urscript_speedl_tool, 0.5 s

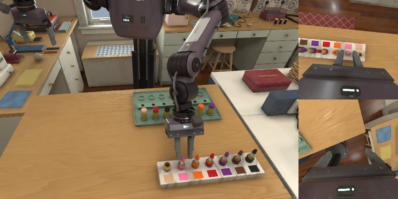R -444 317 717, 0 100 0, -98 0 18, 110. L 118 517 318, 6 88 -48, -99 0 -13, 28. Base. Camera 1500, 1 66 75, 100 -1 0

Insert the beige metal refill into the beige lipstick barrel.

speedl(in_tool([-0.001, 0.000, 0.000, 0.00, 0.00, 0.00]), a=5) # right
rq_move(0) # right
speedl(in_tool([-0.127, -0.057, -0.122, 0.14, 0.01, -0.26]), a=5) # left
rq_move(190) # left
set_base([0.000, 0.000, 0.000])
